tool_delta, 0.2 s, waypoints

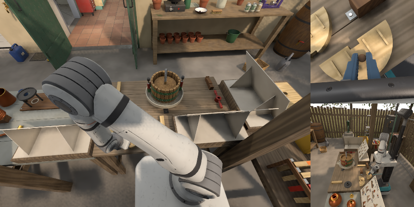R -166 762 300, 20 89 41, 90 0 -43, 14. Base. Head -5 53. Camera 819, 0 80 60, 100 0 0

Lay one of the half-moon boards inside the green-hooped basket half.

R530512482500500500486 B500500500 E499500
